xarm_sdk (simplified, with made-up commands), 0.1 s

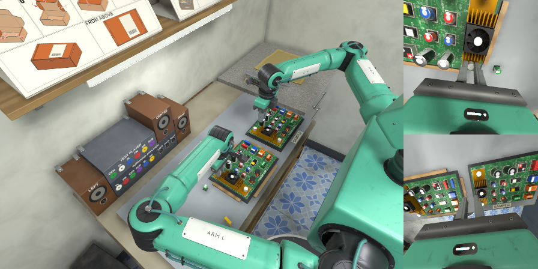R 482 -261 167, 0 0 -100, 0 -100 0, 15. L 509 14 57, 0 0 -100, 0 100 0, 15. Base. Camera 199 467 867, 45 -52 -73, -78 -62 -4
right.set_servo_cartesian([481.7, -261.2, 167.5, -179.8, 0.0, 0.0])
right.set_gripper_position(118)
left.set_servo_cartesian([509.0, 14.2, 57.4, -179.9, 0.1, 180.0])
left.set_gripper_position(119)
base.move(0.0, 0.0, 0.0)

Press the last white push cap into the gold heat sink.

right.set_servo_cartesian([483.7, -261.7, 167.0, -179.8, 0.0, -0.1])
left.set_servo_cartesian([509.2, 15.1, 51.9, -180.0, -0.2, 179.9])
left.set_gripper_position(1)
base.move(0.0, -0.1, 0.0)
